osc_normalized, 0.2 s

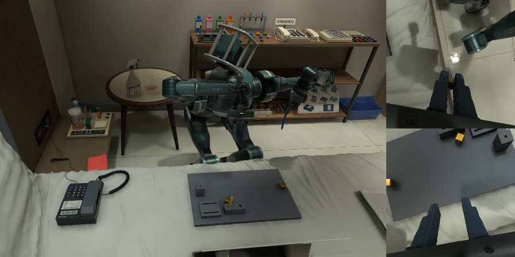R 448 -147 788, 45 -15 -88, -31 -95 0, 32. L 355 153 816, -16 -20 -97, -81 59 1, 9. Base. Camera 1313 -693 1547, -76 29 -59, 33 94 4

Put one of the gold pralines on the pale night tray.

[0.166, 0.165, -0.144, -0.002, 0.005, -0.053, 0.41, 0.000, 0.000, 0.000, 0.000, 0.000, 0.000, 0.86, 0.000, 0.000, 0.000]
